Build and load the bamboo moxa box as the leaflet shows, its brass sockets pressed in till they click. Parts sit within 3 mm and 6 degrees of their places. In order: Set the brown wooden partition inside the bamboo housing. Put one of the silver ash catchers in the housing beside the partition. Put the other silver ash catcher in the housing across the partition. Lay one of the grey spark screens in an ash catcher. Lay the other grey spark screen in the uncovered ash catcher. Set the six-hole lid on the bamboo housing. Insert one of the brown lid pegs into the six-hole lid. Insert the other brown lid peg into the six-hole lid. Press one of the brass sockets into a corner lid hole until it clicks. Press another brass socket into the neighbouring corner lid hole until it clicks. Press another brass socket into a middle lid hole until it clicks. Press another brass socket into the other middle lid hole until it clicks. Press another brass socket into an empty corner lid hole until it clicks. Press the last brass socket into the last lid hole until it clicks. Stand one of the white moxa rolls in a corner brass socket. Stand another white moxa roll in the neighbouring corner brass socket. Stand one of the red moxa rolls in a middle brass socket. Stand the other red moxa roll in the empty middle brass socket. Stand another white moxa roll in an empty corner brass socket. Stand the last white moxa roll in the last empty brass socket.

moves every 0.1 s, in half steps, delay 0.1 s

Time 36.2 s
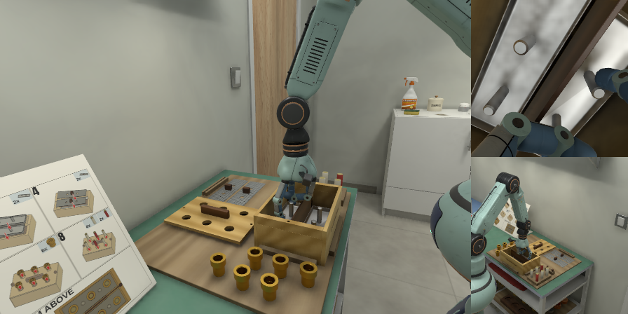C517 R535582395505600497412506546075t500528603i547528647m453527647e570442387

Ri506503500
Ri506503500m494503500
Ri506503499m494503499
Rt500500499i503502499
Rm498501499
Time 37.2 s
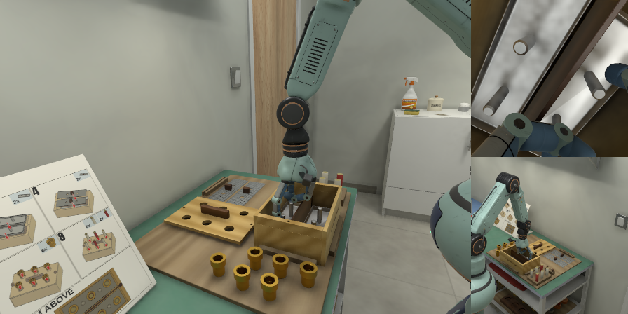C517 R535582395505600496412506546086t500527603i555532647m445532646e570442387

hold
R500498500t500501497
R500490500
R500476500t500501499
R500456500t500500499
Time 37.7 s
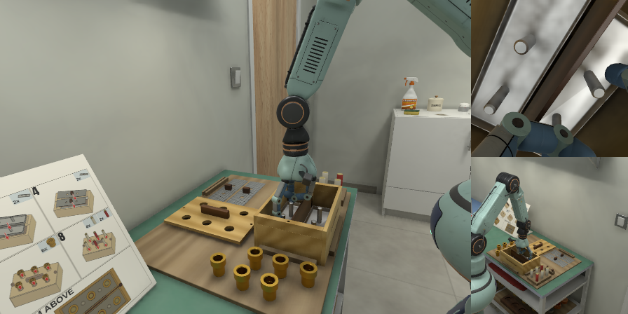C517 R535581395505600497412506546087t500527600i555532647m445532646e571441387

R500440500t500499497
R500444500t500499498
R496458505t500499498
R483474524t500499498
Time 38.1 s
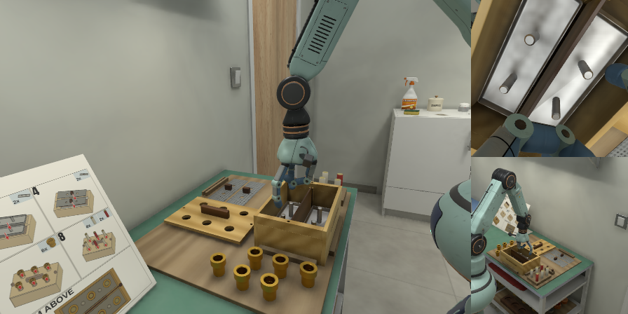C517 R535569395505600497412506546086t500527598i555532647m445532646e579434384

R468488543501502502500t500500499
R453502560
R444508571501500502500
R439510578502500503500t500500501
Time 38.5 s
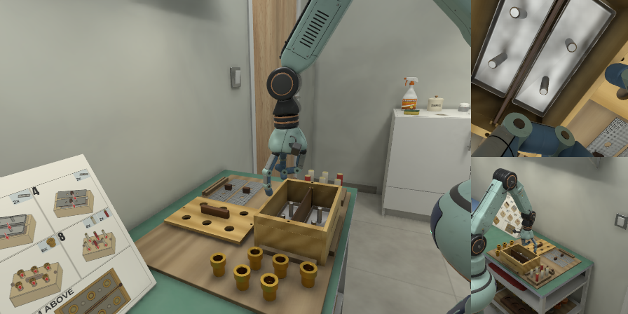C517 R527567405504600497412505547086t500527597i555532647m445532646e575438390

R439510578504500505500t500500501
R440512579t500500501
R437512579502500503500t500501501
R437510579504500505500t500501502
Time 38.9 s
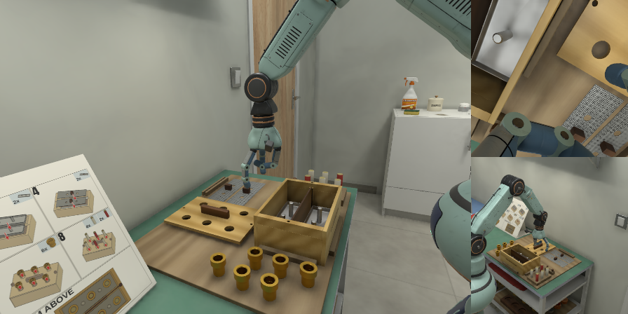C517 R514569423502600498412503547086t500527598i555532647m445532646e569449398

R439510578504500505500t500501502
R439512578502500506500t500501502
R439514578t500500501
R441520577504500505500t500499498
